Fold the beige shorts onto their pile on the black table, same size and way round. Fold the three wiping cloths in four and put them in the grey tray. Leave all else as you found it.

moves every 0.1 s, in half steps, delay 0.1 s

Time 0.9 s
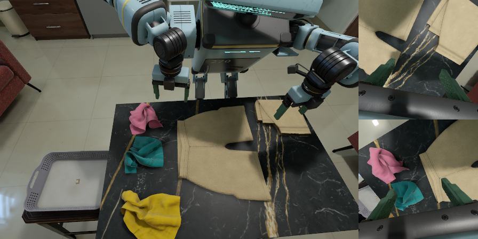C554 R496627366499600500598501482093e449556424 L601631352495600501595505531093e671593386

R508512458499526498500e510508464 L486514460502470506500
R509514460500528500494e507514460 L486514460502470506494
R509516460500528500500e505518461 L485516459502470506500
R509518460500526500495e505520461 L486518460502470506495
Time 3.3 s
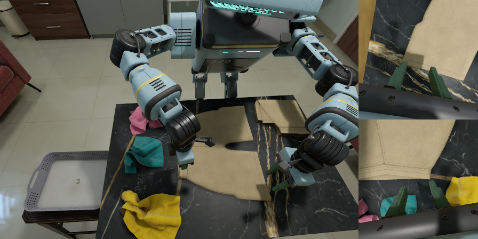C554 R506659319500600500518500402046e464588382 L582660302470595490486506599046e638611374

R506534477500522500500e514524485 L487530471504478507500
R504524484499516498500 L492520480504484505500
R504512493 L497510490
R501502498500502500500
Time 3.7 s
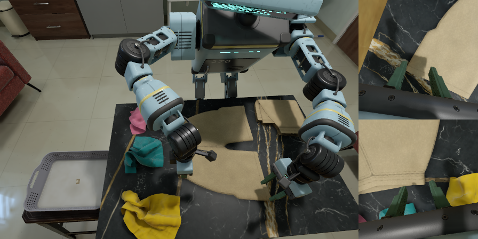C554 R507664316501600500506500400046e467592379 L580665298468594489474502596046e631614374

hold
hold
hold
R500506500 L500504500
R500512500 L498510501
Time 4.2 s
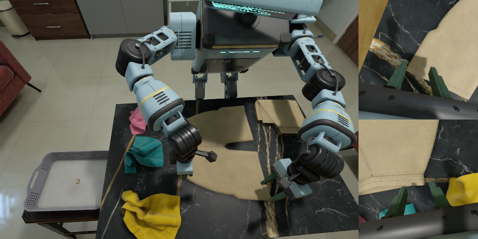C554 R507664316500600500505500400046e467592379 L580665298468594489474502597046e631614374

R501522502e495518497 L498518499
R501530504e493528496 L498524499
R499538504e491528499 L498528499500498500500
R501536504498500501500 L499530498
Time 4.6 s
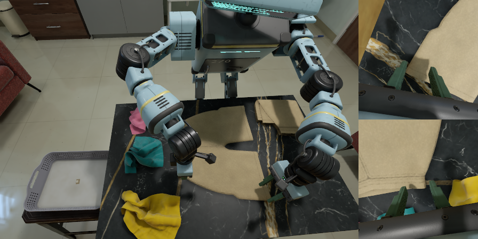C554 R507671316500600500505500400046e466597378 L580670298468594489474502596046e629616374

R502524501 L499520498
R501516502 L500514500
R500508500
hold
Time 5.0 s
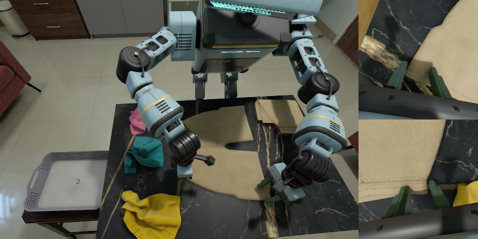C554 R507674317500600499506499400046e466598378 L579674297468594489473502596046e629618374

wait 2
R500502500 L500502500
R500504500 L498504499
R500506500 L498506499
R500506500 L498506499
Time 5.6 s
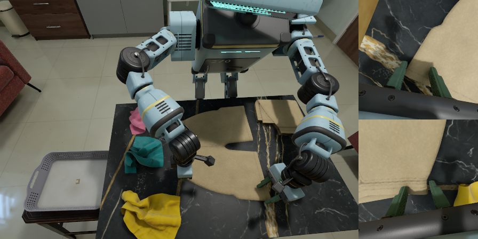C554 R507675316500600499506499400046e466598378 L579674297468594489473502596046e628618374

R500508500 L498506501
R500508500 L498506501
R500506500 L498508499
R500506500 L498508499
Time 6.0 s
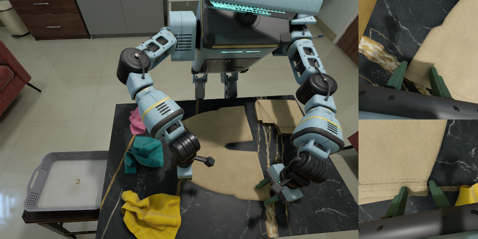C554 R507676316500600499506499400046e466599378 L579675297468594489473502596046e627619374

R500508500 L498506499
R500508500 L499506498
R500508500
R500508500 L498506501498500501500
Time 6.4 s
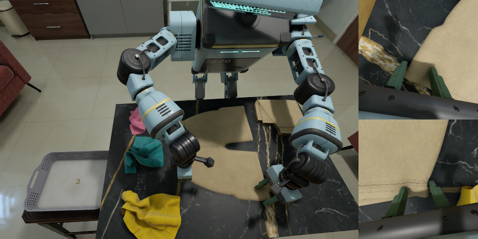C554 R507678317500600499506499400046e466600378 L578676297468594489473502596046e625619374

R500508500
L500506500500500500500
hold
hold
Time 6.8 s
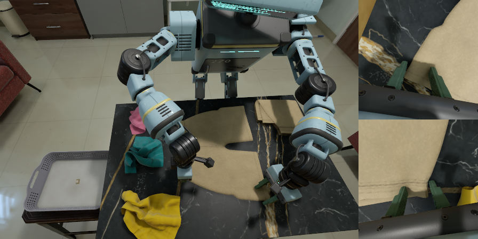C554 R507678317500600499506499400046e466600377 L578676297467594489473502596046e627619374

R500508500500500500495 L499508498500500500494
hold
hold
hold
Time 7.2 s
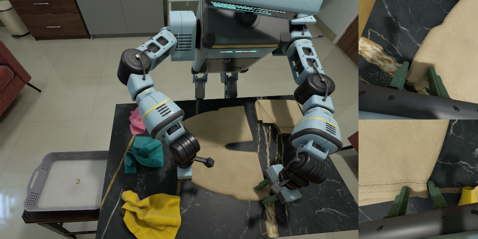C554 R507678317500600500506500400041e466600377 L578676297467594489473502596040e626620374

R499506498500500500494 L501506498499500498495
hold
R499508498500500500494 L501508498500500500495
hold
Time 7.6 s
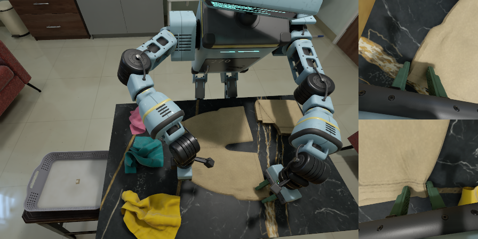C554 R507678317500600500506500400030e467600377 L578676297467594489473502596031e626620374

R499508498498500501495 L499508498499500498494
hold
R499506498500500500494 L501508498499500498495
hold
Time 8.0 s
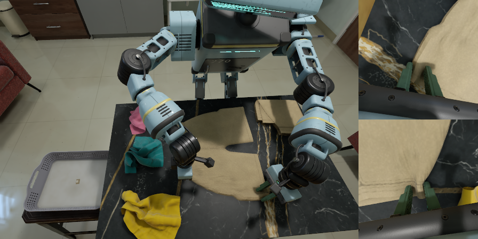C554 R508678317500600500506500400020e467600377 L578676297467594489473502596020e625620374

R499508498500500500495 L501508498500500500494
hold
R498508499498500501495 L501508498500500500495
hold
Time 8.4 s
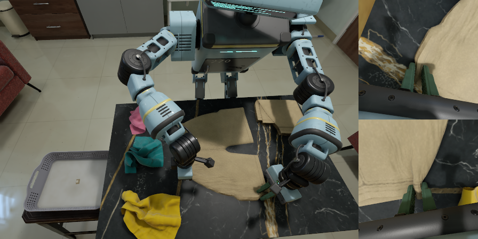C554 R508678317500600500506500400012e467600377 L578676297467594489473502596011e625620374

R498508499500500500495 L502508499499500498496
hold
L501510498
R498508499
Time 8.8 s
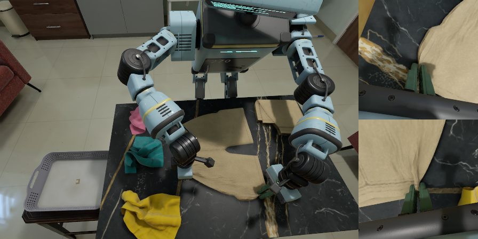C554 R508678317500600500506500400007e466600377 L578676297467594489473502596006e626620374

L503508497
hold
hold
L502510499
hold
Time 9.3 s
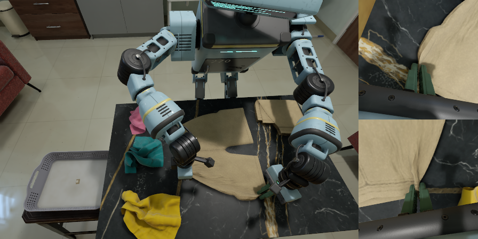C554 R508678317500600500506500400007e466600377 L578676297467594489473502596006e626620374

R498506499
hold
R498508499
L504508499
hold
L501508498
hold
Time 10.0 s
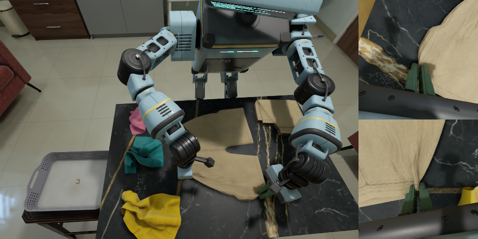C554 R508678317500600500506500400007e466600377 L578676297467594489473502596006e626620374

hold
hold
L502510499
hold
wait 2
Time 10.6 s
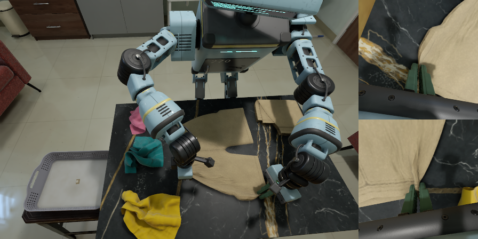C554 R508678317500600500506500400007e466600377 L578676297467594489473502596006e626620374

hold
L503508497
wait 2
L502510499
hold
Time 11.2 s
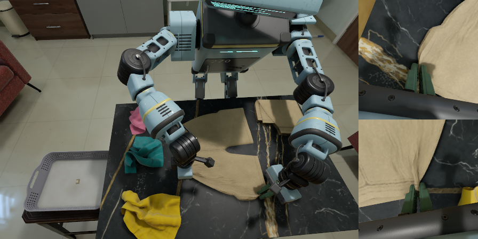C554 R508678317500600500506500400007e466600377 L578676297467594489473502596006e626620374

hold
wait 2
L502508499
hold
hold
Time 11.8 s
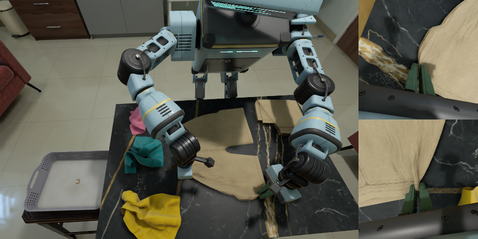C554 R508678317500600500506500400007e466600377 L578676297467594489474502596006e626620374

L503510497500500500495
hold
hold
L502508499
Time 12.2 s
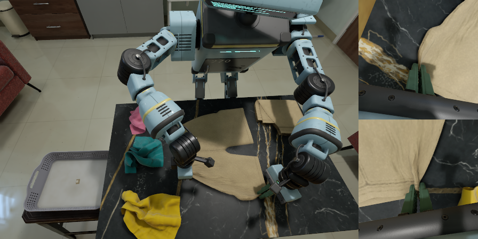C554 R508678317500600500506500400007e466600377 L578676297466593489474502596004e626620374

hold
R498508499
hold
L501510498
hold
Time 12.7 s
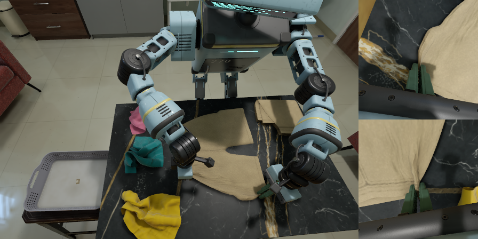C554 R508678317500600500506500400007e466600377 L578676297466594489474502596004e626620374

L504510499
hold
hold
hold
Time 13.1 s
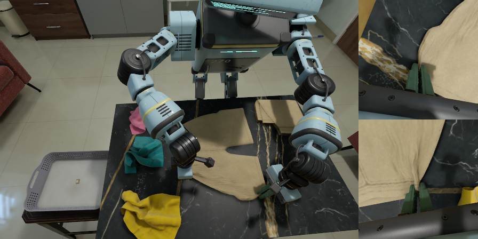C554 R508678317500600500506500400007e466600377 L578676297466593488474502596004e626620374

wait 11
R498504499 L502502501
R498498501 L503494503501500496500
R499488502 L502478508500500494500
R497478505 L500464513500502494500
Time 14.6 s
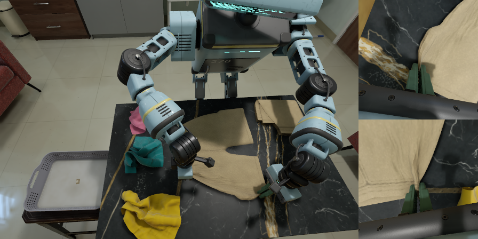C554 R508677317500600500506500400007e466599378 L578674298469594489474503596004e628618374

R498470507 L501456516500502494500
R498470507 L501456518500502494500
R499474509 L500458521500502494500
R499476509 L498462521500502494500
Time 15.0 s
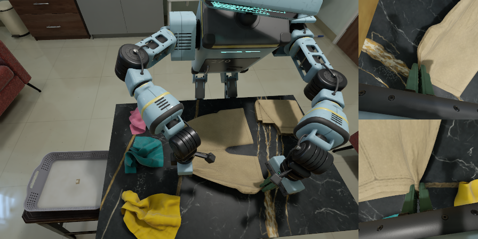C554 R507671318500600500506500400007e465595379 L578665302473596489476504597004e634612374

R499478511498500501500 L497462526502504493500
R500478513496500499500 L498460528501504491500
R500478513496500499500 L499460530500504492500
R498480515496500499500 L497462530500506494500
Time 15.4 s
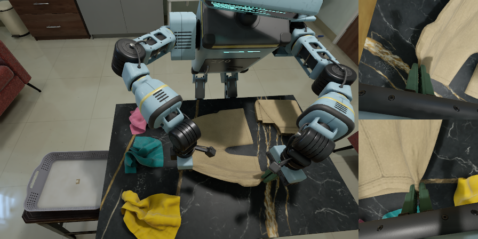C554 R507666321500600497505497400007e462592382 L578657308478597490479506597004e637607374

R499482517496500499500 L499464532500506494500
R499484517496500501500 L498466534500504494500
R499484517494500502500 L497468537500504492500
R500486519494500500500 L497470539500504492500
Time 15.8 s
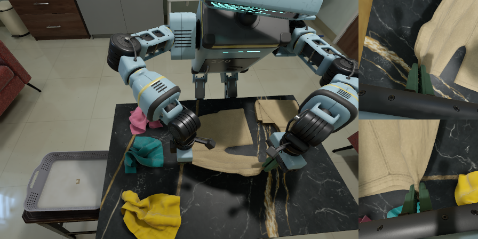C554 R507662325500600494506494400007e458589385 L577649315483598490482507598004e641601375

R498488520496500499500e478498517 L497474539500504492500
R498490520496500499500 L497476537500504494500
R498490520494500500500 L499480538500504494500
R498488520492500500500 L498480540498504494500
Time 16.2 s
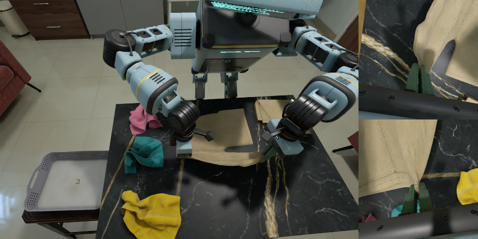C554 R507660329501599489506489401007e454588389 L577644323488599490485509599004e644597376

R498490521492500500500 L498480540496504495500
R498492521492500500500 L498480540496504495500
R499492523491500499500 L496484543496504495500
R499492523493502498500 L497484545496504495500
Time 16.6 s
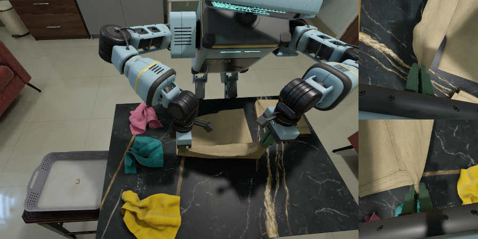C554 R507658333501598483506483402007e450587393 L576640332491599487489512599004e648593378

R497492524494502500500 L497484545496504495500
R497494526492500500500 L497488545499504496500
R497496526492500500500 L497490545499504496500e509480508
R499496523494500500500 L499492544496504495500
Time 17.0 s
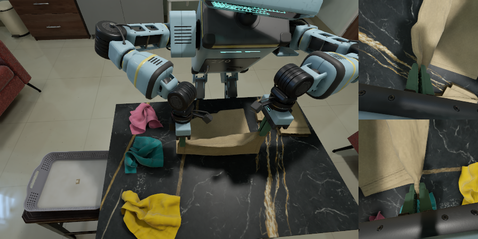C554 R506656339501597477505477403007e446586397 L576637342494599485492515599004e650590379

R500498519496500499500 L498494534
R499500511496500499500 L498496521499502498500
R499500504498500501500
hold
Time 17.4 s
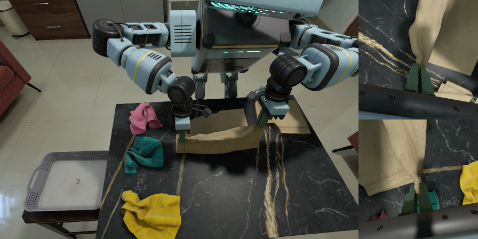C554 R506656342501597474505474404007e444586399 L575636347496599484494516598004e651588380

hold
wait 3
R499500498 L502500499 B499500500
R503500495 L503500497 B498499500
R505500494 L505500494 B496498500
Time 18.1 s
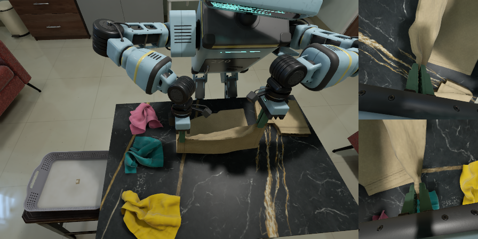C554 R506656342501597474505474403007e444586399 L576636347496599484494516599004e651588380

R505500490 L505500490 B495497500
R507500488 L507500488 B493497500
R508500485 L510500484 B492496500
R510500484 L511500482 B491495500
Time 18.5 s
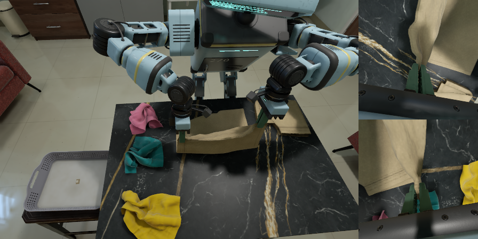C554 R506656342501597474505474403007e445585400 L576636347496599484494516599004e650589383

R513500479 L513500479 B490495500
R512500478 L512500478499500498500 B488495500
R514500477e516504483 L514498477 B487494500
R516498476e519506480 L516498476 B486493500
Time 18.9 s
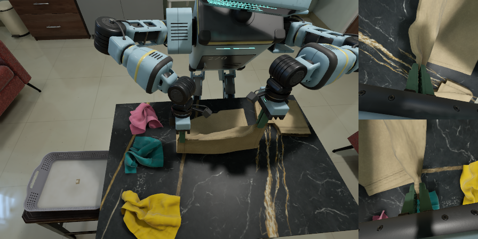C554 R506656342501597474505474403007e446585401 L576636347496599484494516599004e648589388

R515500474 L515498474 B486493500
R517500472 L517500472 B486493500
R517500472 L517500472 B486493500
R517498472 L517500472 B485493500
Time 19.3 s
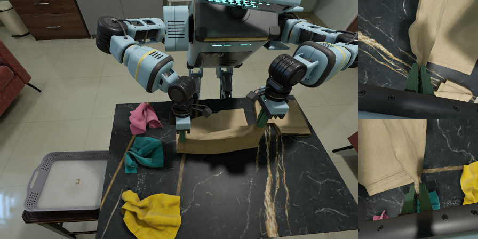C554 R506656342501597474505474403007e447585403 L576636347496599484494516599004e645590394

R517500472 L515500473 B485493500
R515500473 L517500472 B485493500
R515500474 L517500472 B486493500
R515500474 L515500473 B486493500
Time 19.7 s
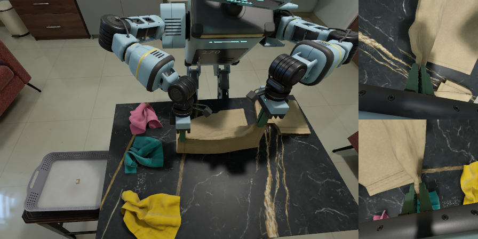C554 R506656342501597474505474403007e449585405 L576636347496599484494516599004e641591399

R515500474 L513500475 B487493500
R513500475 L514500477 B487494500
R512500478 L513500479 B488494500
R513500481 L513500479 B489495500
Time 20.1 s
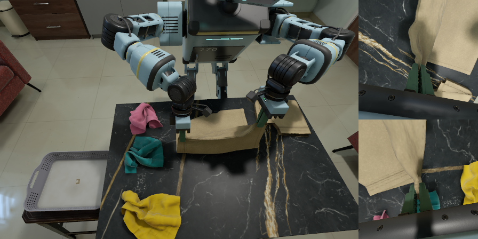C554 R506656342501597474505474403007e451586408 L575636348496599484494516598004e638592404

R510500484 L509498483 B491496500
R508500485 L510500484 B492496499
R507500488 L507500488 B494496500
R503500491499500498500 L505500490 B495497500
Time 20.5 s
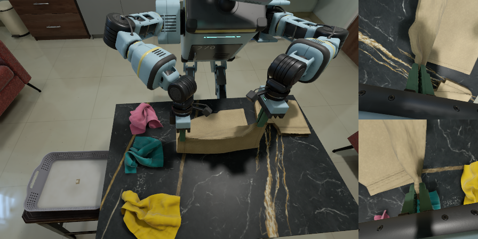C554 R506656343501597474505474404007e452586409 L575636348496599484494516598004e635593407

R504500493 L504500493 B496498500
R503500495
hold
hold
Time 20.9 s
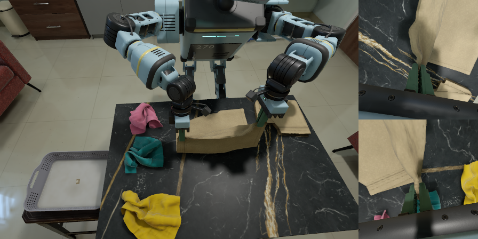C554 R506656343502597474505474404007e452586410 L575636348496599483494516598004e634593408

hold
hold
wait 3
R501500502498500501500 L499500504498500499500
R499500504494500500500e487508504 L499502511493500498500
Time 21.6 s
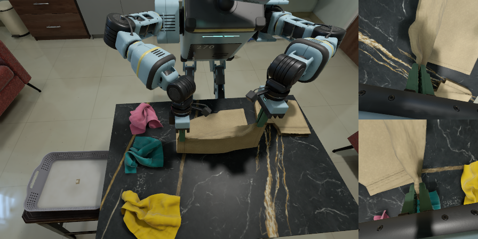C554 R506656342501596474505474404007e451586410 L575636348496599483494516598004e634593408

R499502509487500500500e474512510 L498506520487500498500
R498504513483500499500e472508513 L497508526482500497500
R500502515481500500500e475502514 L497510532480500496500
R499502517481500500500 L498512534478500496500
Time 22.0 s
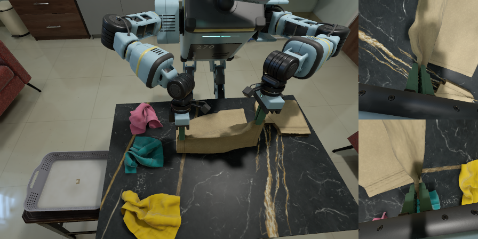C554 R506657345502593464505464407007e446588412 L575638352498596473494527596004e640592411

R501504516481500500500 L497514532478500496500
R498506515481500500500 L497516532478500496500
R498506515481500500500 L497516532478500496500
R498506515481500500500 L497518530480500496500
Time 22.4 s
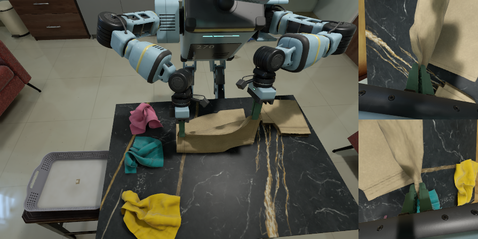C554 R506658348503587451505451413007e442588415 L574641360501590457495543590004e646591413

R498506515483500499500 L499520530480498496500
R498508513483500499500 L499520532480498498500
R498510513485502498500 L498524534480500498500
R498510515485502500500 L497528532483500499500
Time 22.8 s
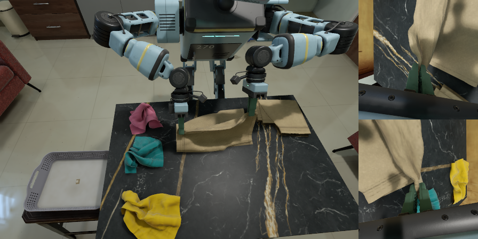C554 R506659351503580440505440420007e439589417 L574645366503583444495556583004e647592413

R498510515485500500500 L499530532483500499500
R498512515487500500500 L499532532483500499500
R498512513487500500500 L499536532484500496500
R498512513485500500500 L497536530484500496500e486512490
